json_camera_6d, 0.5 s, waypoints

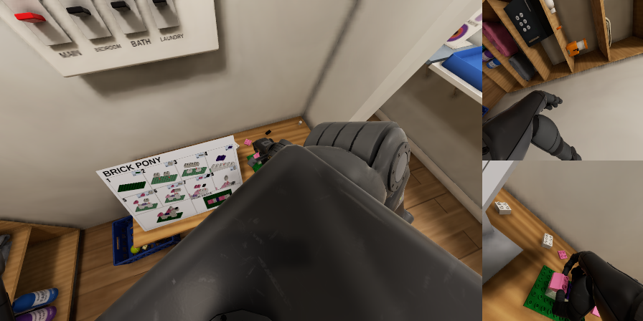R 83 -20 735, 0 44 90, -37 -83 41, 16, tips 16 25 107, 19 67 108, 7 45 63, -10 43 56, -22 42 51. L -634 74 307, -52 -81 27, 81 -57 -15, 96, tips 15 12 123, 21 -106 124, 4 -106 125, -13 -107 122, -28 -104 102. Base. Head -44 62. Camera 1436, 0 -47 -88
{"right": {"position": [0.083, -0.020, 0.735], "rotation": [-0.929, 0.331, -0.166, -0.370, -0.833, 0.410], "gripper": 0.016, "thumb": [0.016, 0.025, 0.107], "index": [0.019, 0.067, 0.108], "middle": [0.007, 0.045, 0.063], "ring": [-0.010, 0.043, 0.056], "little": [-0.022, 0.042, 0.051]}, "left": {"position": [-0.634, 0.074, 0.307], "rotation": [-0.274, -0.146, -0.951, 0.808, -0.571, -0.145], "gripper": 0.096, "thumb": [0.015, 0.012, 0.123], "index": [0.021, -0.106, 0.124], "middle": [0.004, -0.106, 0.125], "ring": [-0.013, -0.107, 0.122], "little": [-0.028, -0.104, 0.102]}, "base": [0.000, 0.000, 0.000], "head": [-0.768, 1.081]}

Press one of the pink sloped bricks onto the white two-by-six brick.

{"right": {"position": [0.083, -0.014, 0.743], "rotation": [-0.929, 0.331, -0.167, -0.370, -0.833, 0.410], "gripper": 0.001, "thumb": [0.017, 0.037, 0.102], "index": [0.020, 0.052, 0.101], "middle": [0.007, 0.045, 0.063], "ring": [-0.011, 0.043, 0.056], "little": [-0.021, 0.041, 0.051]}, "left": {"position": [-0.634, 0.074, 0.307], "rotation": [-0.275, -0.146, -0.950, 0.808, -0.571, -0.145], "gripper": 0.096, "thumb": [0.015, 0.012, 0.123], "index": [0.021, -0.106, 0.124], "middle": [0.004, -0.106, 0.125], "ring": [-0.013, -0.107, 0.122], "little": [-0.028, -0.104, 0.102]}, "base": [0.000, 0.000, 0.000], "head": [-0.766, 1.080]}
